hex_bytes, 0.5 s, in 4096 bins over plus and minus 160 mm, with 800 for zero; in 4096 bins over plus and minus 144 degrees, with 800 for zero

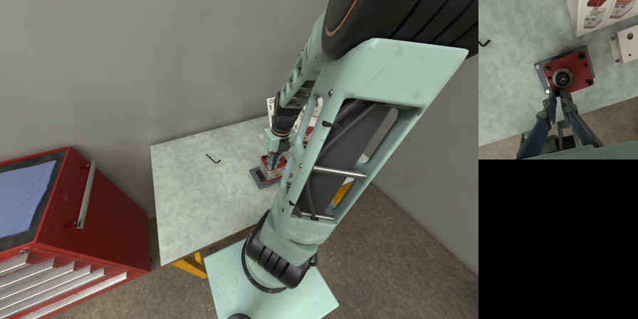R 138 525 416, 0 100 0, 95 0 31, 11. Base. Camera 661, 0 76 65, 100 0 0

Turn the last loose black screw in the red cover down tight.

82C7BA8038067FEB3CFFF800800800
